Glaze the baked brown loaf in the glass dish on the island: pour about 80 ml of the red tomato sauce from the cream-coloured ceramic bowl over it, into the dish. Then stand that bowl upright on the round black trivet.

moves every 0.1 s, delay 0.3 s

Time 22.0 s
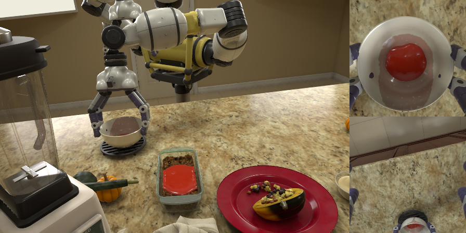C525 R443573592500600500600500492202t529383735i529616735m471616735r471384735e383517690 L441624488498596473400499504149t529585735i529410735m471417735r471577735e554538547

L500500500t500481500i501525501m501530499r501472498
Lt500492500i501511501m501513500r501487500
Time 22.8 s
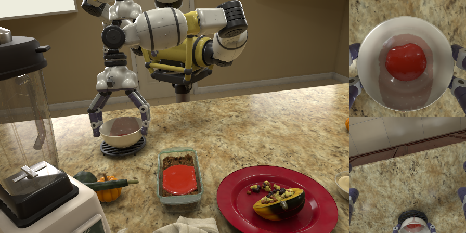C525 R443573592500600500600500492202t529383735i529616735m471616735r471384735e384517690 L441623488498596473400499504157t530589735i529406735m471413735r471581735e554538547

Lt500504500i500501500m500497500r500505500
Li500508500m500501500r500498500
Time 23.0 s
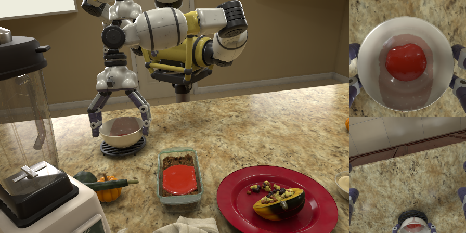C525 R443573592500600500600500492202t529383735i529616735m471616735r471384735e384517690 L441623488498596473400500504179t530599734i529394735m471401735r471600735e554538547

Li500505500m500499500r500499500
L500498501t500507501i500490500m500487500r500512500
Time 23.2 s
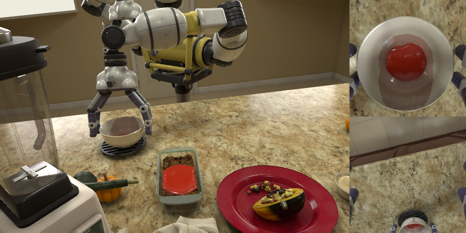C525 R443573592500600500600500492202t529383735i529616735m471616735r471384735e384517690 L441623488499596473400500504180t530601735i529395735m471399735r471602735e554538547

L500495501t500510502i500484500m500483500r500517500
L500487502t500508501
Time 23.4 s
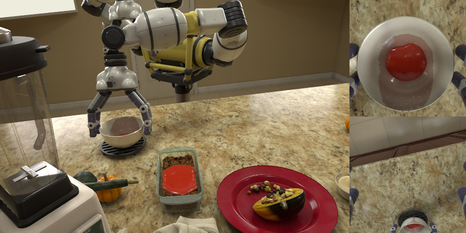C525 R443573592500600500600500492202t529383735i529616735m471616735r471384735e384517690 L441623488499596473400500504176t530601735i529399735m471399735r471601735e554538547

L500478503t500508500e498496502
L499469506t500507499e499496502
